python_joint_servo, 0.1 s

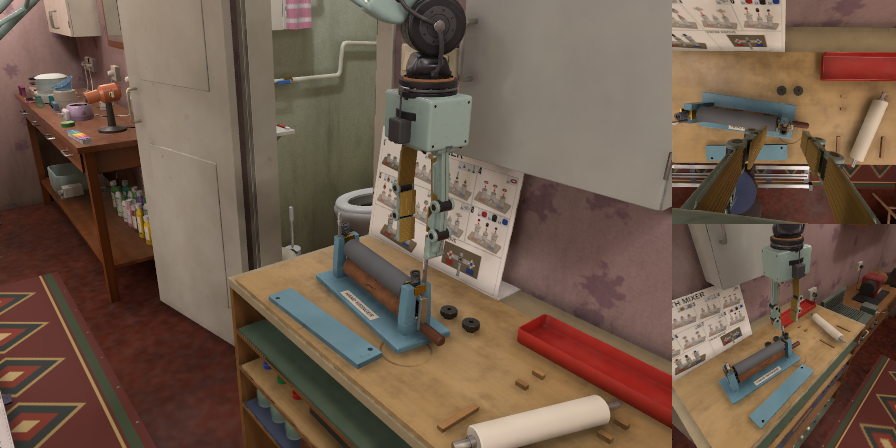R joints 35 45 77 0 57 -26, 784 -521 215, 1 0 -100, -15 -99 0, 67. Torso joints 164. Base. Camera 151 -1112 591, 56 73 -38, 79 -61 0
arm.servo_j([0.606, 0.792, 1.343, 0.004, 1.002, -0.456])
arm.gripper.move(0.067)
torso.move(0.164)
base.move(0.000, 0.000, 0.000)

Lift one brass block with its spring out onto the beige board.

arm.servo_j([0.607, 0.797, 1.351, 0.005, 0.990, -0.458])
arm.gripper.move(0.042)
